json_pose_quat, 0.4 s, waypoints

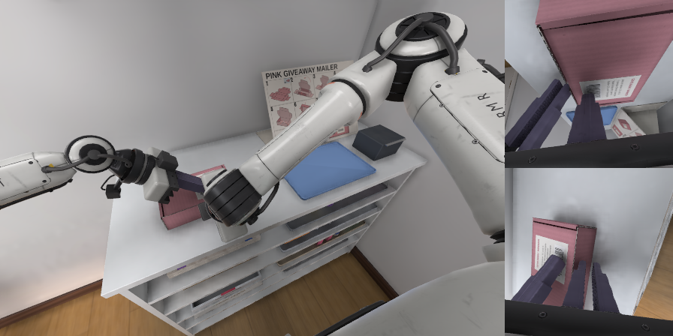R 453 -56 42, 57 4 -82, -82 -6 -57, 12. L 501 -54 73, 6 -71 -70, 100 8 1, 0. Base. Head -22 42. Camera 147 -31 451, 69 -28 -67, -37 -93 0
{"right": {"position": [0.453, -0.056, 0.042], "rotation": [0.221, -0.698, 0.650, -0.203], "gripper": 0.012}, "left": {"position": [0.501, -0.054, 0.073], "rotation": [0.287, 0.627, 0.677, -0.260], "gripper": 0.000}, "base": [0.000, 0.000, 0.000], "head": [-0.384, 0.734]}

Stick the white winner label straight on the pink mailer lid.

{"right": {"position": [0.433, -0.118, 0.093], "rotation": [0.224, -0.729, 0.627, -0.158], "gripper": 0.050}, "left": {"position": [0.493, -0.009, 0.117], "rotation": [0.279, 0.641, 0.674, -0.237], "gripper": 0.040}}
